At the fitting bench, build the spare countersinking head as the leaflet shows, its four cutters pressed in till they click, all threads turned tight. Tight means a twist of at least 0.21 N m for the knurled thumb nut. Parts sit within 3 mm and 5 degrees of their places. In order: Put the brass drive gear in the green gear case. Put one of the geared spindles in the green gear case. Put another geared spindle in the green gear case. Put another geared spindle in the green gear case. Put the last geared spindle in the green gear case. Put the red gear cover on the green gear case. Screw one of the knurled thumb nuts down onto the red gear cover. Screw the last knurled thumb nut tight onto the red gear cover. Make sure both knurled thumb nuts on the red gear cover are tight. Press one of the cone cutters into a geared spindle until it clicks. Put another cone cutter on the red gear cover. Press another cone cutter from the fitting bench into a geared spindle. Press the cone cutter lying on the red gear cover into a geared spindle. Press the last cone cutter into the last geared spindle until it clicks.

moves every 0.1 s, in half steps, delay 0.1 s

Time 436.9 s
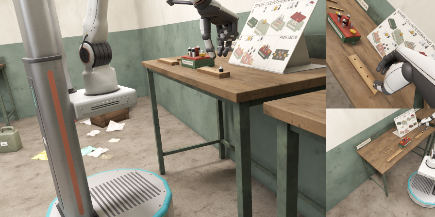C516 R548528505505600503572495569032t522540676i533593678m509594678r486558594l470556584e450438540

R501526486499492502500
hold
hold
hold
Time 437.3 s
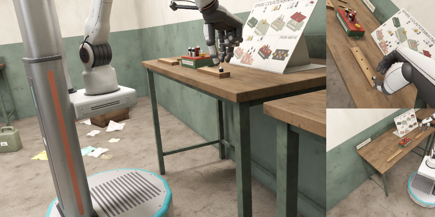C516 R548532502504600503568495573032t522540676i533593678m509594678r486558594l470556584e453439537

hold
hold
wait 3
R499512507
R500528510
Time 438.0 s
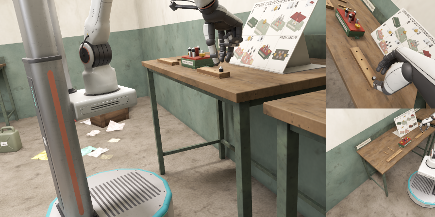C516 R548533502504600503568496573032t522540676i533593678m509594678r486558594l470556584e453439538

R499536507
R499528502
R499516502
R499504502
